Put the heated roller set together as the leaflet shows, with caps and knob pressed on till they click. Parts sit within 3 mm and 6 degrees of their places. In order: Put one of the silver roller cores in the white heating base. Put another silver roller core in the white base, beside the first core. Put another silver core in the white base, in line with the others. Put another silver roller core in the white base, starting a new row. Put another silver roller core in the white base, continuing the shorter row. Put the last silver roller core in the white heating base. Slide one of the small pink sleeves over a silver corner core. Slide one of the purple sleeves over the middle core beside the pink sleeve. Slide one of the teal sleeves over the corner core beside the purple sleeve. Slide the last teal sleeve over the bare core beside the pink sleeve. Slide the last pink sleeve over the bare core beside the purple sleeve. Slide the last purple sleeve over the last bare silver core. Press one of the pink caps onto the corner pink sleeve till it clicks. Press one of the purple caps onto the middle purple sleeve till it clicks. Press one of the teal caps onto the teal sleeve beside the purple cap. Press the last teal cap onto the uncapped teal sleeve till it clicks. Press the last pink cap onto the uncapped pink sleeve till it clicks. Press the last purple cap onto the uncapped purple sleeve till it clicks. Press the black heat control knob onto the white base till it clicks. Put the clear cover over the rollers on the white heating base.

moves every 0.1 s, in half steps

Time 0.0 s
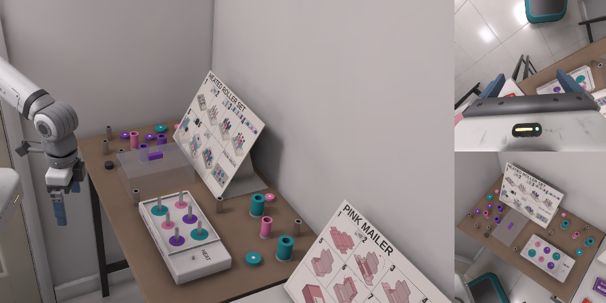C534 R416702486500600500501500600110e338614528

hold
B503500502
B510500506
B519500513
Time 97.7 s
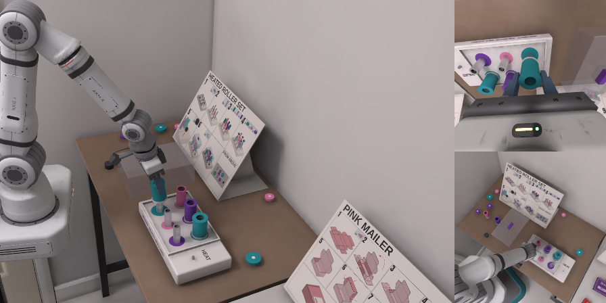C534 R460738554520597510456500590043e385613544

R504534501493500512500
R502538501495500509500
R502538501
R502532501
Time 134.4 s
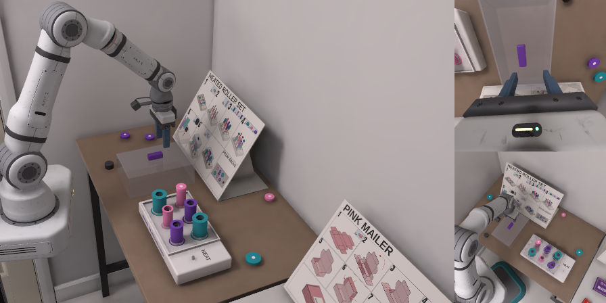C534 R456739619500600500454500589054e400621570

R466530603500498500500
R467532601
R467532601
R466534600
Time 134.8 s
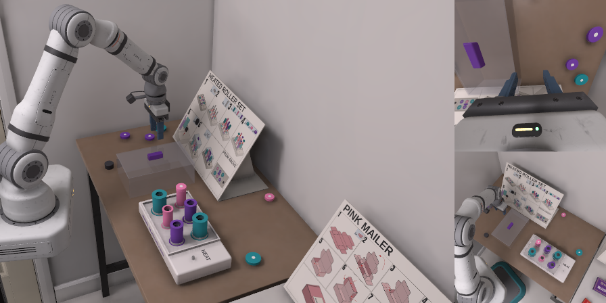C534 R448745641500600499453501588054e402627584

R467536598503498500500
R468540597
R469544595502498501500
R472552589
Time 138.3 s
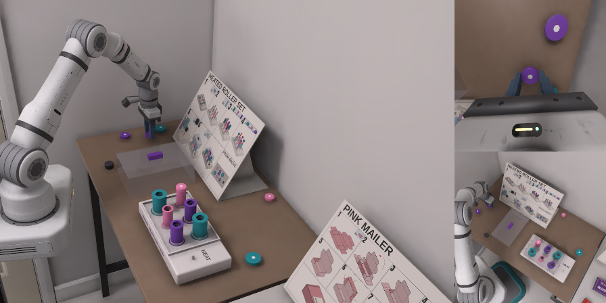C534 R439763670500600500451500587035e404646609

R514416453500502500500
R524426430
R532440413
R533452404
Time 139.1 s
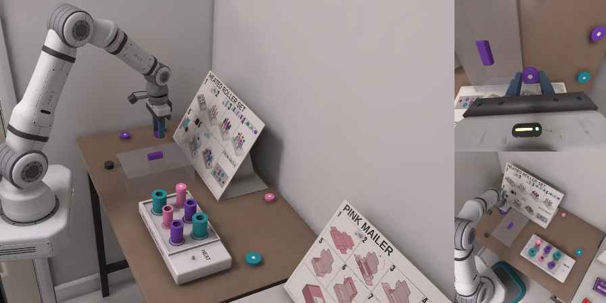C534 R452741632500600501453500588035e402625581

R538480395
R538482395
R536484394499502502500
R536486394
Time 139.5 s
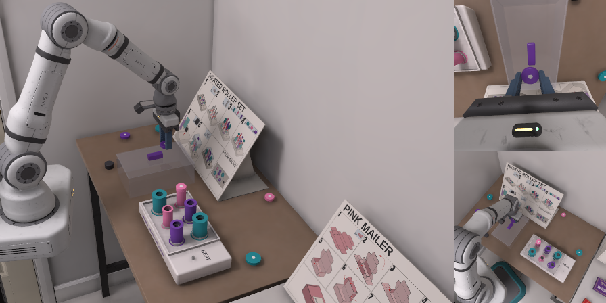C534 R461738609499600501454499589035e401621568

R538488395498502499500
R539488394
R539488394
R539490394
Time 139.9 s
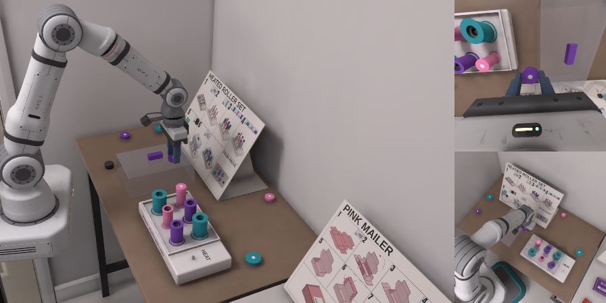C534 R469735586500600501454499589035e401619559

R539492394498502499500
R538494393
R538496393
R539500394
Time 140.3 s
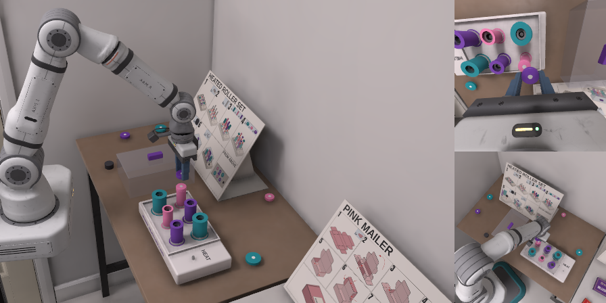C534 R477734563500600501455499589035e404619551

R538508398497502500500
R535518406
R525522436
R512522469
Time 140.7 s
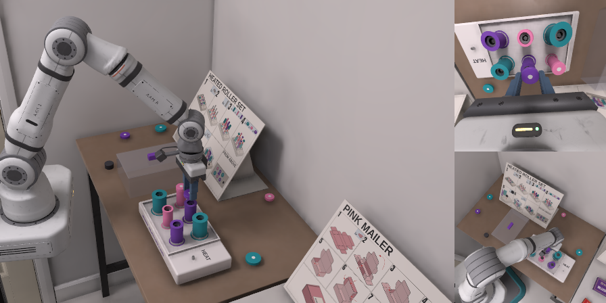C534 R484737546500600500456500590035e410621544

R505514491
R501508498
hold
hold
hold
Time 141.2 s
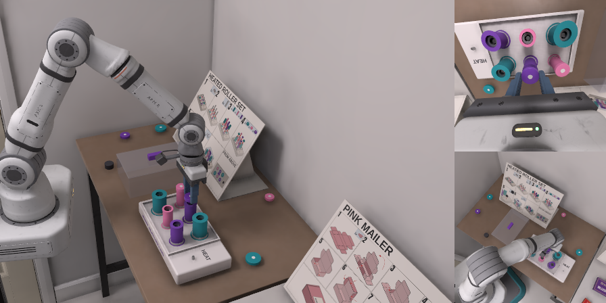C534 R484739545500600500456500590035e412622544

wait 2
R500506500
R500514500
R500514500
R499512502
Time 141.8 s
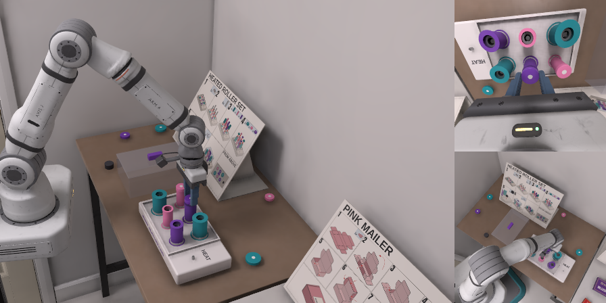C534 R484741545500600500456500590035e413623544

R497514500
R500516500
R501516498
R501520498
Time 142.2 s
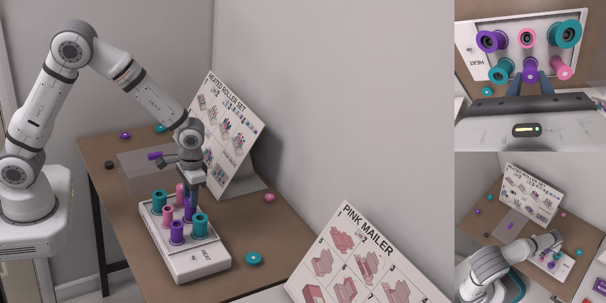C534 R484743546501600500456500590035e414623544

R500522500
R500522500
R500522500502500501500
hold
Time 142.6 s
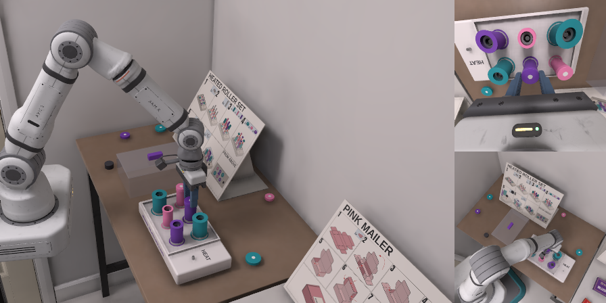C534 R484743546501600500456500590035e414623544

hold
R500512500
R500502500
R500496500
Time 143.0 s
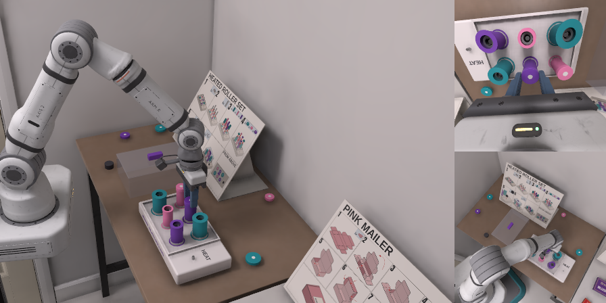C534 R484743546500600500456500590035e414623544

R500490500
R500490500
R500494500
hold
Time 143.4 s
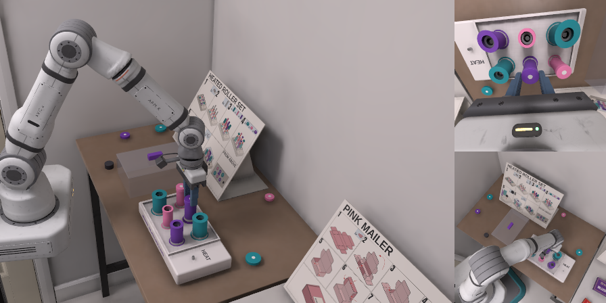C534 R484741546500600501456500590035e413623544

hold
R500504500
R500508500
R500508500
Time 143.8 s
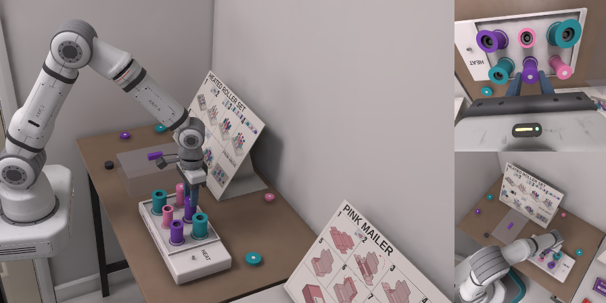C534 R484742546500600501456500590035e413623544

R500504500500500500514
hold
hold
hold
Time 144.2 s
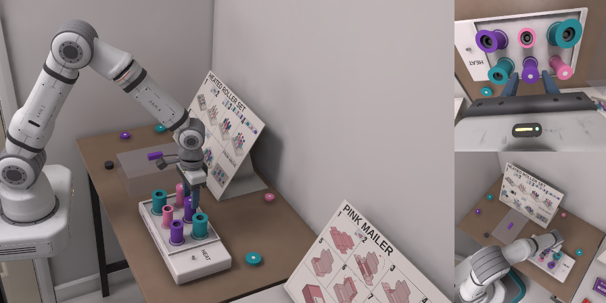C534 R484743546500600501456500590049e414623544

hold
hold
R504470495
R514444488500500500512
R538456474
